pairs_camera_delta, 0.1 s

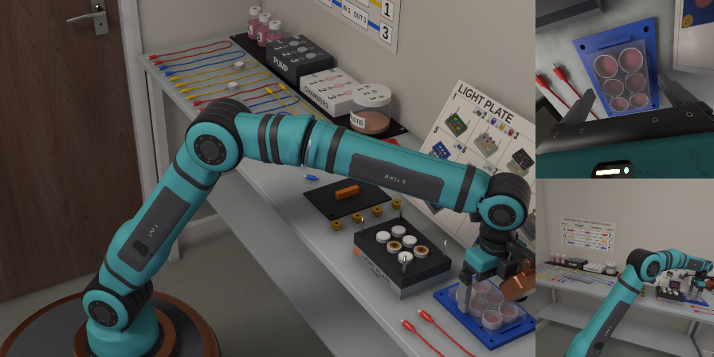R 428 227 1557, 2 83 56, 88 -27 38, 110. Base. Camera 1110, -2 -83 -56

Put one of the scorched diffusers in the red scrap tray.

position x=-15 y=-38 z=-9 rotation rx=-0.1 ry=-5.1 rz=-3.3 | base forward=+0 left=+0 turn_left=+0.0
